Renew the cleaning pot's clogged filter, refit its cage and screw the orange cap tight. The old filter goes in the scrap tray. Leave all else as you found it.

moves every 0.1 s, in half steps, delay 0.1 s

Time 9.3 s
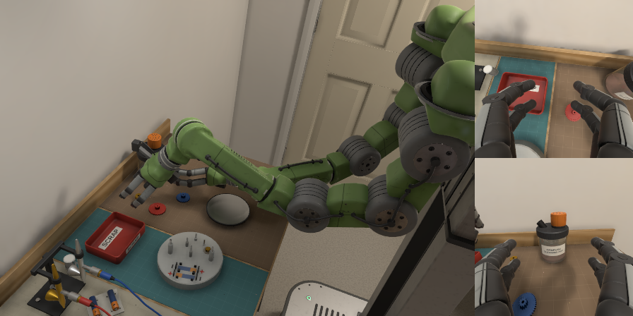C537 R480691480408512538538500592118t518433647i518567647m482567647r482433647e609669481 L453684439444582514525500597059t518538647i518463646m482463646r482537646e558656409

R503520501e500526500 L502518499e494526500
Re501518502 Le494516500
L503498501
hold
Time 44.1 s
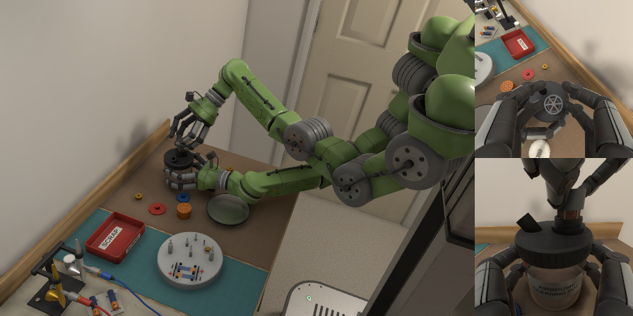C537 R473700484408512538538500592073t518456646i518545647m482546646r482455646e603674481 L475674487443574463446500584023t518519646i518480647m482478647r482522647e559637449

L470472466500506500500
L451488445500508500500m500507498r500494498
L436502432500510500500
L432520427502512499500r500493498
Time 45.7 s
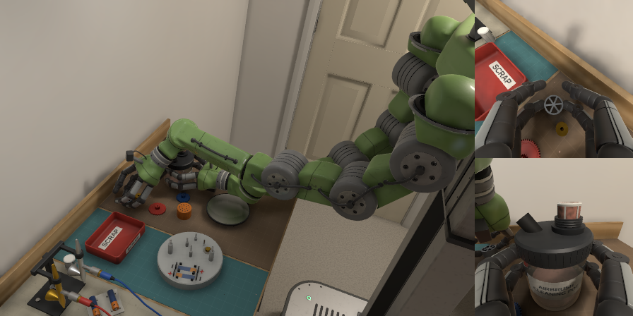C537 R473700484408512538538500592073t518456646i518545647m482546646r482455646e604674481 L440704452438574474461500592023t518519646i518480647m482479647r482521647e545651429

hold
hold
L502500499501500502500t500504500i500497500m500507497r500493497
L502500499503498501500t500510501i500491500m500500498r500500498
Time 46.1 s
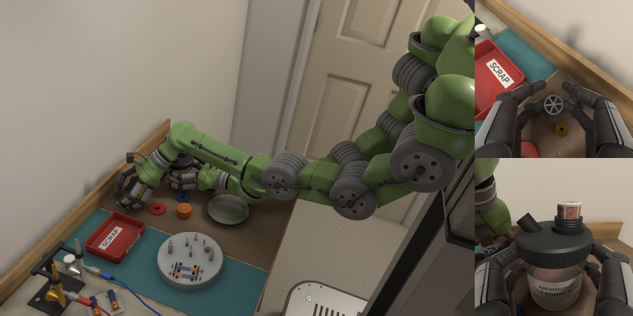C537 R473700484408512538538500592073t518456646i518545647m482546646r482455646e604674481 L440706452438574474461500592024t518520646i518480647m482479647r482521647e546652429

L502500499503496501500t500514500i500486500m500494498r500507498
L502496499503496501500t500510500i500489500m500492499r500509499
L503486501m500491500r500509500
L504472501m500492501r500507501
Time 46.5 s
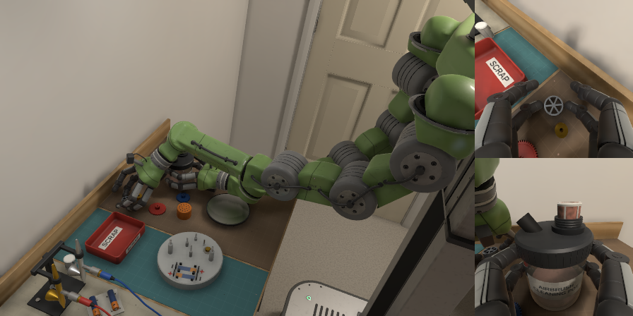C537 R473700484408512538538500592073t518456646i518545647m482546646r482455646e604674481 L440705452438574474459498591051t518534646i518467647m482471645r482529645e546652429

L506448504m500495502
L512428511502498499500r500503501
L528420527501496497500r500501501
L543420541501494497500
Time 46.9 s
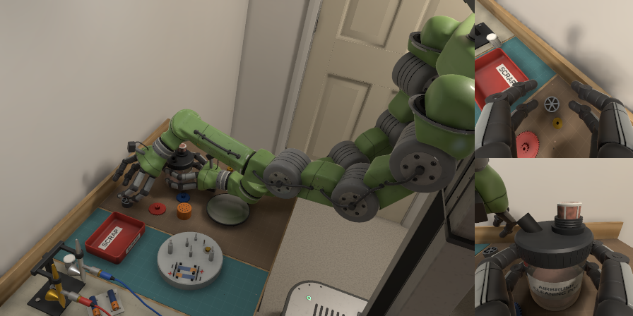C537 R473700484408512538538500592073t518456646i518545647m482546646r482456646e604674481 L443692455438574474458497591052t518534646i518466647m482466647r482534646e547649430

L553422552499494496500
L558424557499492496500
L562428562501492496500
L565436563501490496500
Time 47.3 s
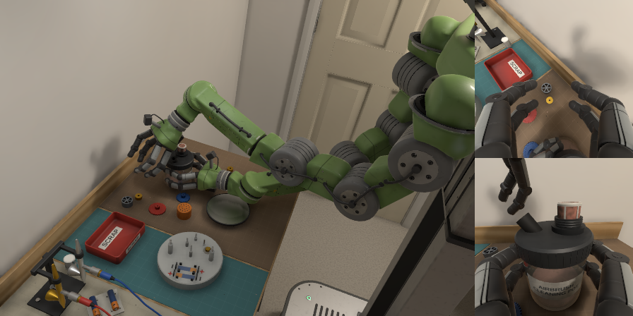C537 R473700484408512538538500592073t518456646i518545647m482546646r482455646e604674481 L452679464440575472455497589052t518534646i518466647m482466647r482534647e550645434

Re498502501 L568452568500490494500e514450544
L571466571500490494500
L571484570500492494500
L564494561501492496500
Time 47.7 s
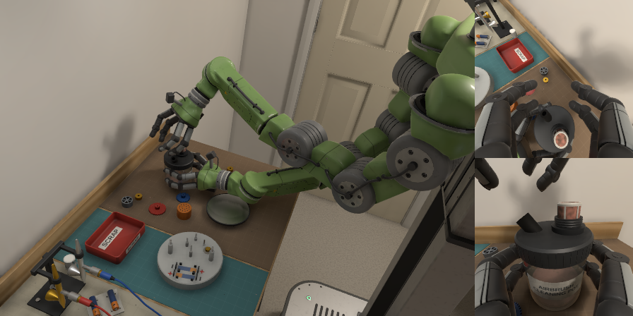C537 R473700484408512538538500592073t518456646i518545647m482546646r482455646e604675481 L466670478445577469449498586052t518534646i518466647m482466647r482534647e554637442

L546500544
L527500525499496498500
L514500512
hold
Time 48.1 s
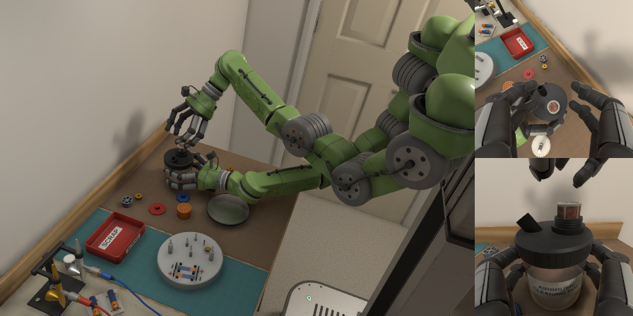C537 R473700484408512538538500592073t518456646i518545647m482546646r482455646e604675481 L474670486447578467446499584052t518534646i518466647m482466647r482534647e557634448

hold
L502498499
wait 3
L502506499t500495500i500506500m500506500r500494500
L502514499t500489500i500511500m500512500r500489500
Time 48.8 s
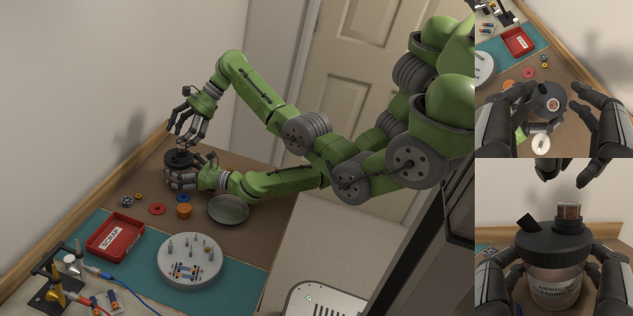C537 R473700484408512538538500592073t518456646i518545647m482546646r482455646e604675481 L475670486448578467446500584051t518534646i518466647m482466647r482534647e557633449

L502524499t500488500i500512500m500512500r500488500
L502530499t500489500i500512500m500511500r500489500
L503528497t500497499i500506498m500506498r500494498
L503520497t500499500i500502500m500502500r500498500
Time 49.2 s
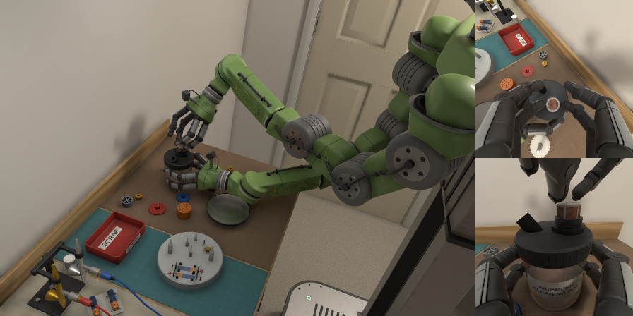C537 R473700484408512538538500592073t518456646i518545647m482546646r482455646e604675481 L475676487448578467446500584024t518520646i518480647m482480647r482520647e557636449

L502510499t500499500i500502500m500503500r500498500
L502504499t500494499i500507498m500508498r500492498
Lt500491498i500512496m500513496r500487496
Lt500492497i500511496m500514495r500486495
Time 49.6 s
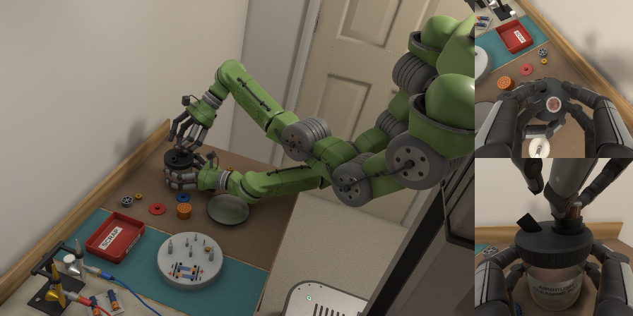C537 R473700484408512538538500592073t518456646i518545647m482546646r482455646e604675481 L475678486448578467446500584015t518516646i518485645m482481647r482519646e557637448

Lt500503501i500495502m500501500r500499500
Lr500499500
L502492499r500498500
L502486499t500502501m500502500r500497500
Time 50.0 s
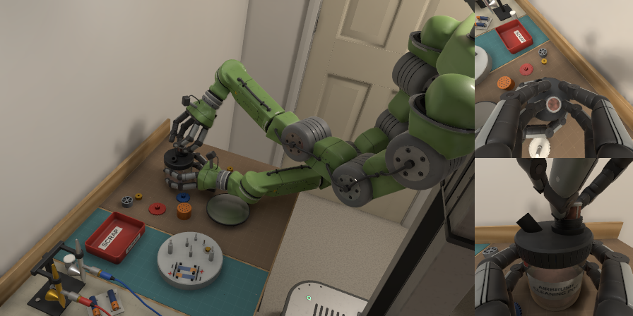C537 R473700484408512538538500592073t518456646i518545647m482546646r482455646e604675481 L475678486448578467446500584014t518516646i518486645m482481647r482520647e557637448

L502476499m500503500
L501468496m500503499r500496499
L491466478m500504498r500496499
L481472454
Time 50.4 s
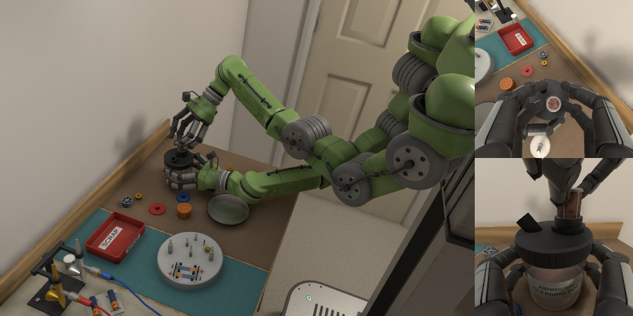C537 R473700484408512538538500592073t518456646i518545647m482546646r482455646e604675481 L475673486447578467446500584019t518518647i518483646m482481647r482519647e557635448

L466484427m500504499r500495499
L458498409m500505499
L453514402
L455522401r500495499
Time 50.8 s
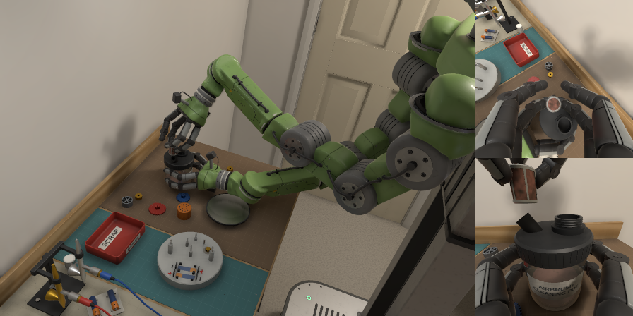C537 R473700484408512538538500592073t518456646i518545647m482546646r482455646e604675481 L467671471447579467446499584019t518518647i518483646m482481647r482519647e555639438

L456530403
L456534403m500506498r500494498
L455538405
L457540407m500507498
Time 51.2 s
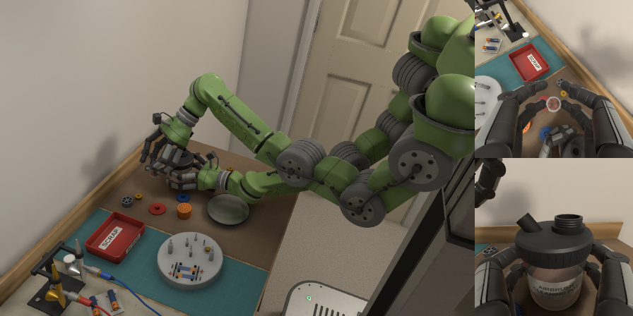C537 R473700484408512538538500592073t518456646i518545647m482546646r482455646e604675481 L458676454448579467446500584019t518518647i518483646m482481647r482519647e553644431

L457538407r500494498
L458538409
L460534414m500507498
L465532423m500508498r500493497
